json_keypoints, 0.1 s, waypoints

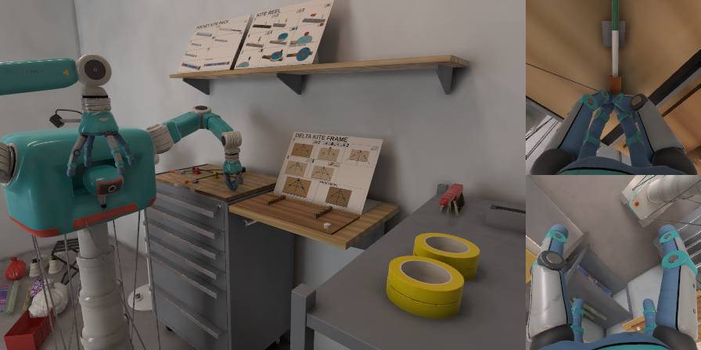R 394 -144 270, 0 0 -100, 0 100 0, 126, tips 0 -73 123, 72 0 123, 0 72 123, -72 0 123. L 225 507 42, -8 11 -99, 19 98 9, 0, tips 0 5 123, 6 0 124, 0 -5 123, -6 0 124. Base. Camera 1139 -540 431, -57 79 -24, 81 58 0
{"right": {"points": [394.6, -143.7, 389.6, 394.2, -216.7, 269.6, 394.6, -70.6, 269.7], "thumb": [0.0, -72.6, 123.2], "index": [72.4, 0.0, 123.3], "middle": [0.0, 72.4, 123.3], "ring": [-72.4, 0.0, 123.3]}, "left": {"points": [234.8, 493.7, 160.6, 226.8, 516.7, 42.6, 223.0, 497.1, 40.8], "thumb": [0.0, 4.5, 123.2], "index": [6.0, 0.0, 123.9], "middle": [0.0, -5.3, 122.7], "ring": [-6.0, 0.0, 124.2]}, "base": [0.0, 0.0, 0.000]}

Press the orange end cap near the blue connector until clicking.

{"right": {"points": [394.2, -143.4, 389.8, 394.1, -216.5, 269.8, 394.1, -70.4, 269.8], "thumb": [0.0, -72.5, 123.2], "middle": [0.0, 72.3, 123.3]}, "left": {"points": [239.1, 486.6, 159.8, 231.4, 510.9, 42.1, 227.5, 491.3, 40.0], "thumb": [0.0, -7.2, 116.7], "index": [-11.3, 0.0, 113.1], "middle": [0.0, 9.0, 113.9], "ring": [11.8, 0.0, 112.9]}, "base": [0.1, 0.0, 0.000]}
